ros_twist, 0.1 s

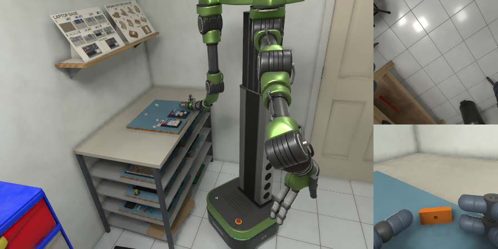R 83 -646 44, -9 -99 -12, -100 9 0, 44, tips 0 -31 129, 12 30 131, -12 30 131. L 468 760 334, 0 0 -100, -100 0 0, 126, tips 0 75 145, 12 -74 147, -12 -74 147. Base. Camera 931 1069 906, -38 -78 -49, -87 48 -10

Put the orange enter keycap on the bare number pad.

right_twist: {linear: {x: 0.002, y: 0.001, z: 0.064}, angular: {x: 0.00, y: 0.00, z: 0.00}}
right_gripper: {position: 0.045}
right_thumb: {thumb_x: 0.000, thumb_y: 0.000, thumb_z: 0.000}
right_index: {index_x: 0.000, index_y: 0.000, index_z: 0.000}
right_middle: {middle_x: 0.000, middle_y: 0.000, middle_z: 0.000}
left_twist: {linear: {x: 0.000, y: 0.000, z: 0.000}, angular: {x: 0.00, y: 0.00, z: 0.00}}
left_gripper: {position: 0.126}
left_thumb: {thumb_x: 0.000, thumb_y: 0.000, thumb_z: 0.000}
left_index: {index_x: 0.000, index_y: 0.000, index_z: 0.000}
left_middle: {middle_x: 0.000, middle_y: 0.000, middle_z: 0.000}
cmd_vel: {linear: {x: 0.000, y: 0.000}, angular: {z: 0.00}}
